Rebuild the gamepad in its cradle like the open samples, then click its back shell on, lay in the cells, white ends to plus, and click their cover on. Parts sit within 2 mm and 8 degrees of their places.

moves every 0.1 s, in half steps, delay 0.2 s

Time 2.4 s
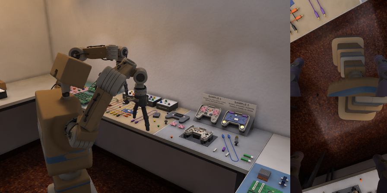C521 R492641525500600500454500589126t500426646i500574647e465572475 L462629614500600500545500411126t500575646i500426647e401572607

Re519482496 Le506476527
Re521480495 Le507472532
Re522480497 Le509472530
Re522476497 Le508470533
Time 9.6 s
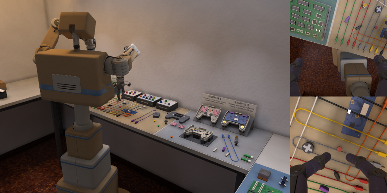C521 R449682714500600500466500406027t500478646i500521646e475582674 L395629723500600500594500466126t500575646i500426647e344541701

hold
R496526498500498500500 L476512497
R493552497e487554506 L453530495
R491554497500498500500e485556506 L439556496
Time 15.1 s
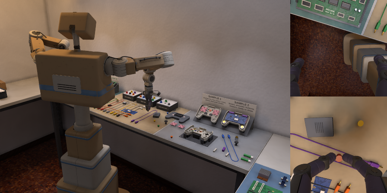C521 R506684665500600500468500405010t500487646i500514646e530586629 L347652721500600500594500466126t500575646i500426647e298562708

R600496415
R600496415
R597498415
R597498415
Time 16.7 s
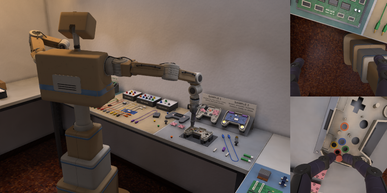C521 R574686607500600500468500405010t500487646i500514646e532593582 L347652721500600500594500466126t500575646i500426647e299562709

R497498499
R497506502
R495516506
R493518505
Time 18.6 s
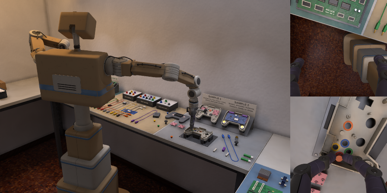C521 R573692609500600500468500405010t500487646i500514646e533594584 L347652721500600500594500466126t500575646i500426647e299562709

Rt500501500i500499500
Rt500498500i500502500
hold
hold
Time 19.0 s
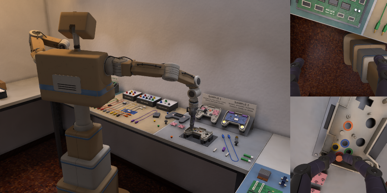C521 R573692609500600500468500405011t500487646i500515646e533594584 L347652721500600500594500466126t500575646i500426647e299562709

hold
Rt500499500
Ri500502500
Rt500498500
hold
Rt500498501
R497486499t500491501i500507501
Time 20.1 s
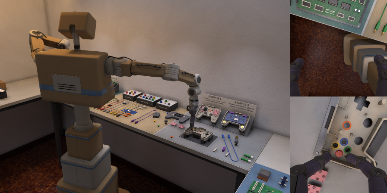C521 R573687609500600500468500405029t500477646i500523647e533593583 L347652721500600500594500466126t500575646i500426647e299562709

R398484538500516500500t500503500
R387492543501518502500t500503500
R380494548501522502500
R381500545501522502500
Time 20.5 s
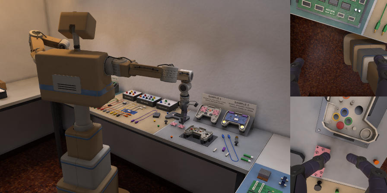C521 R557683615501600500460500408028t500477646i500522647e530593575 L347652721500600500594500466126t500575646i500426647e299562709

R381506545499522503500
R388514542499520503500
R405526535499516503500
R428534525501512502500
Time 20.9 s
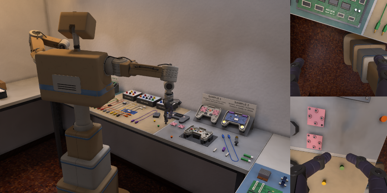C521 R534684625501600500447501415027t500478646i500522647e530593576 L347652721500600500594500466126t500575646i500426647e299562709

R451538514501508502500
R474530508
R489516502501502502500
hold
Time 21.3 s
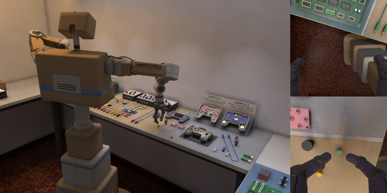C521 R521691630501600499441500420027t500478646i500522647e533593586 L347652721500600500594500466126t500575646i500426647e299562709

hold
hold
R501508497t500505500i500495500
R501520494
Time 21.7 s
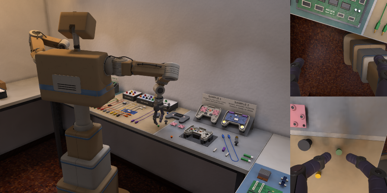C521 R520693630500600500440500420027t500478646i500522647e534594587 L347652721500600500594500466126t500575646i500426647e299562709

R499524496t500505500i500495500
R501518497t500505500i500495500
R499508498t500505500i500495500
Rt500505500i500495500
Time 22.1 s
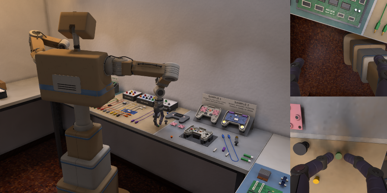C521 R521697630500600500440500420017t500483646i500517647e534594588 L347652721500600500594500466126t500575646i500426647e299562709

Rt500505500i500494500
R499498498t500501499i500498499
hold
hold
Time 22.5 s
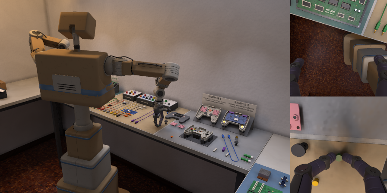C521 R521698630500600500440500420009t500487647i500514648e534595589 L347652721500600500594500466126t500575646i500426647e299562709

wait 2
R497490499
R501478497
R513456491
R531440481
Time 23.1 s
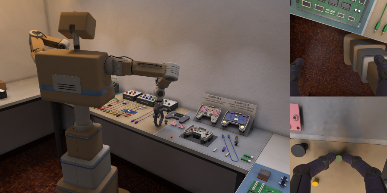C521 R521697630500600500440500420010t500486646i500514647e534595589 L347652721500600500594500466126t500575646i500426647e299562709

R563438464
R592450450
R610470442e478508450
R615488441
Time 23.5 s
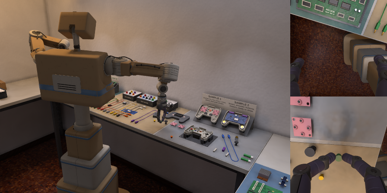C521 R527688626500600500440500420011t500486646i500514647e531593579 L347652721500600500594500466126t500575646i500426647e299562709

R619496441
R616498440
R605498445
R594500450
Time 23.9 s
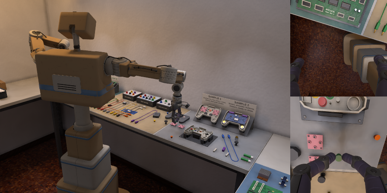C521 R551684614499600500440500420011t500486646i500514647e528594571 L347652721500600500594500466126t500575646i500426647e299562709

R573504462
R552508474
R529506485
hold
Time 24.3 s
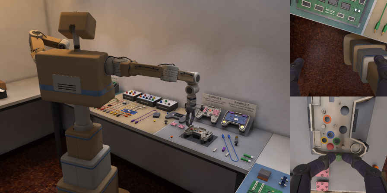C521 R570685605499600501440500420011t500486646i500514647e530593576 L347652721500600500594500466126t500575646i500426647e299562709

R499496498
Rt500501500
R497498499500500500500
R497508499
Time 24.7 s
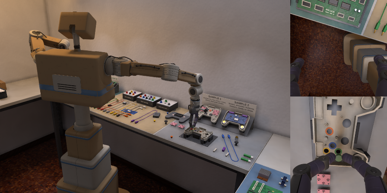C521 R574686603500600500440500420011t500486646i500514647e531593579 L347652721500600500594500466126t500575646i500426647e299562709

R497516499
R497520499
R497516499
R497514499
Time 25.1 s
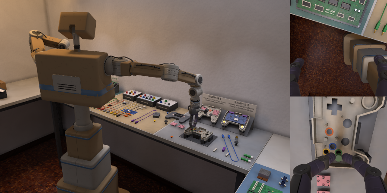C521 R574688603500600500440500420011t500486646i500514647e532593580 L347652721500600500594500466126t500575646i500426647e299562709

R497510499
hold
hold
hold
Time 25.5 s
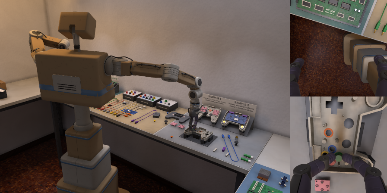C521 R574692603500600500440500420011t500486646i500514647e532594582 L347652721500600500594500466126t500575646i500426647e299562709

Ri500499500
Rt500500499i500499500
Rt500498500i500502500
Rt500497500i500503500
hold
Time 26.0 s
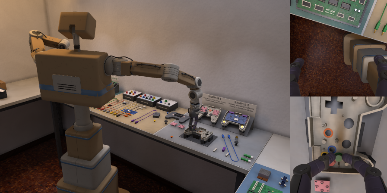C521 R574692603500600500440500420011t500486646i500514647e532594582 L347652721500600500594500466126t500575646i500426647e299562709

hold
hold
hold
R497472499t500495500i500506500
R495450503
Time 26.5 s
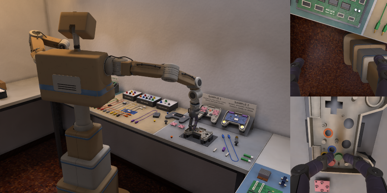C521 R574692603500600500440500420016t500483646i500516647e532594582 L347652721500600500594500466126t500575646i500426647e299562709

R484452533500504500500
R468468567500510500500i500502500
R455480598500516500500
R449490610500520500500
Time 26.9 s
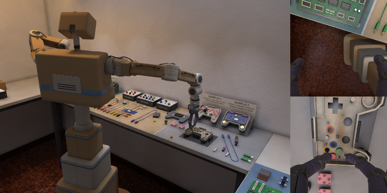C521 R573685605500600500439500421026t500479646i500521647e531593579 L347652721500600500594500466126t500575646i500426647e299562709

R447494618500524500500
R446496616501528502500e513492576
R448496615501530502500
R447496618501530502500
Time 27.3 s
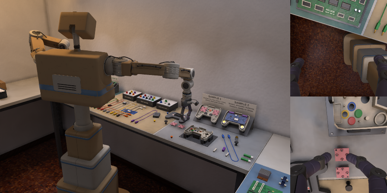C521 R564683627501600500429500429027t500478646i500522647e534592589 L347652721500600500594500466126t500575646i500426647e299562709

R447496618500530500500
R446496619500530500500
R446500616502528499500
R447506611503526501500
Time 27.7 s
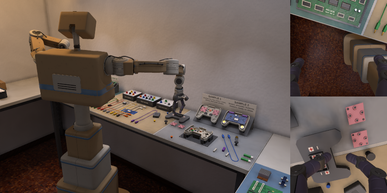C521 R554683652500600500416500446027t500478646i500522647e535591607 L347652721500600500594500466126t500575646i500426647e299561709

R454518596501520502500e465512599
R464530578500516500500
R475538556502510499500
R486536529502506499500
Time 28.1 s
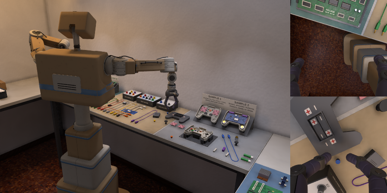C521 R544685675500600500408500462027t500478646i500522647e530593628 L347652721500600500594500466126t500575646i500426647e299561709

R494522509
hold
hold
hold
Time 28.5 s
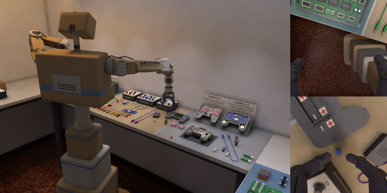C521 R541693683500600500406500467027t500478646i500522647e526598637 L347652721500600500594500466126t500575646i500426647e298562708

hold
hold
R499498496
hold
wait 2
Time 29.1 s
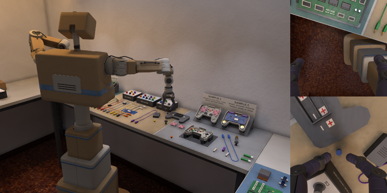C521 R541693683500600500406500467027t500478646i500522647e526598637 L347652721500600500594500466126t500575646i500426647e298562709

R496508501t500505500i500495500
R493520505500502500500
R494524502t500505500i500495500
R497520499t500505500i500495500
Rt500505500i500495500
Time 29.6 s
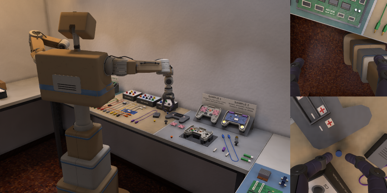C521 R540695683500600500406500467020t500482646i500519647e525599638 L347652721500600500594500466126t500575646i500426647e298562709

Rt500505500i500495500
Rt500501500i500499500
Ri500498499
hold
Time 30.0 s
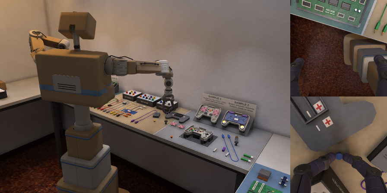C521 R540698683500600500405500467011t500487646i500515647e524601639 L347652721500600500594500466126t500575646i500426647e298562708

Rt500501499
hold
hold
R496470498
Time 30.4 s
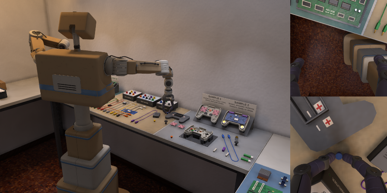C521 R540698683500600500405500467011t500486646i500514647e524601639 L347652721500600500594500466126t500575646i500426647e298562708

R496442498
R498426497
R502428492500498500500
R514446464500490500500
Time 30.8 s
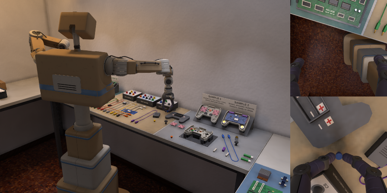C521 R540693684500600500406500467011t500486646i500514647e526598637 L347652721500600500594500466126t500575646i500426647e298562708

R529466432498480501500
R545482402498468501500
R551490390500458500500
R553496382500448500500
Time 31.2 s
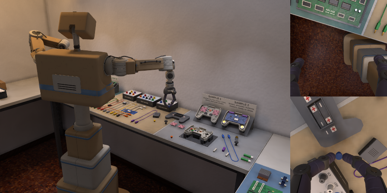C521 R543682677500600500408500461011t500486646i500514647e530592629 L347652721500600500594500466126t500575646i500426647e298562709

R553496382500442500500
R553498382498440501500
R553496382499438498500
R552498385499438498500
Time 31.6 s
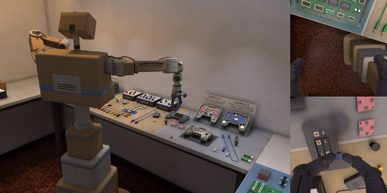C521 R554681654500600501426500432011t500486646i500514647e535590608 L347652721500600500594500466126t500575646i500426647e298562708

R552496385499440498500
R550498386500444500500
R550500389500448500500
R547506398499456498500
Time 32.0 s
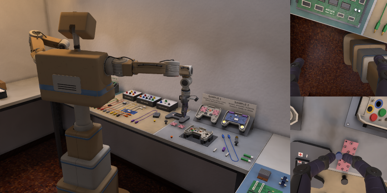C521 R565681630500600500461500408011t500486646i500514647e534591592 L347652721500600500594500466126t500575646i500426647e299562709

R540510413499466498500
R528516435499476498500
R518518456499484498500
R509514477499490498500
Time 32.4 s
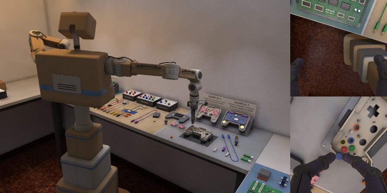C521 R575683610499600500491500400011t500486646i500514647e533593584 L347652721500600500594500466126t500575646i500426647e299562709

hold
hold
hold
hold
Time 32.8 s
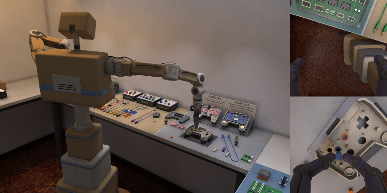C521 R578686604500600500499500400011t500486646i500514647e533593585 L347652721500600500594500466126t500575646i500426647e299562709

hold
R497496502
hold
R496496501
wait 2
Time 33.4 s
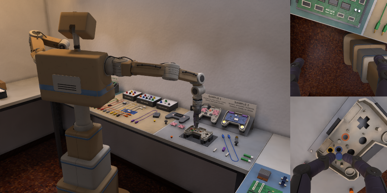C521 R578686604500600500499500400011t500486646i500514647e533593585 L347652721500600500594500466126t500575646i500426647e299562709

R497506499
R497518499
R499522498
R497518499
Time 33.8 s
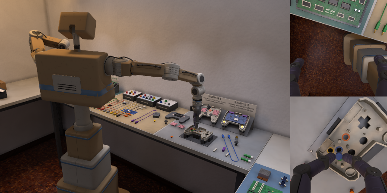C521 R578687604500600500499500400011t500486646i500514647e533593585 L347652721500600500594500466126t500575646i500426647e299562709

R496512498
R496508498
hold
hold
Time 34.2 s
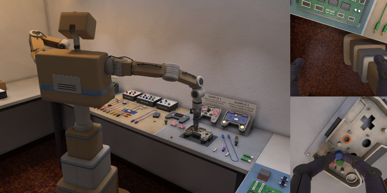C521 R578691604500600500499500400011t500486646i500514647e533594586 L347652721500600500594500466126t500575646i500426647e299562709

hold
Rt500501500i500499500
Rt500501500i500500501
Rt500498500i500502500
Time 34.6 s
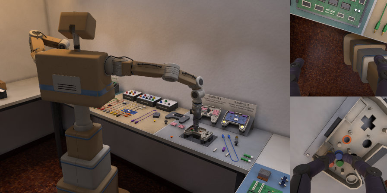C521 R578692604500600500499500400011t500486646i500514647e533594587 L347652721500600500594500466126t500575646i500426647e299562709

hold
Rt500498500i500502500
R497498499i500502500
hold
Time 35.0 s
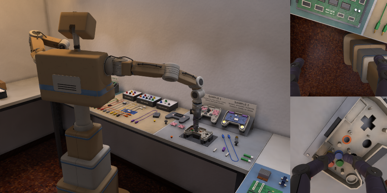C521 R578692604500600500499500400014t500485646i500515647e533594587 L347652721500600500594500466126t500575646i500426647e299562709

Ri500502500
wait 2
R498472497t500494500i500508501
R491450501500502500500i500509501
R464450522502508499500i500505500
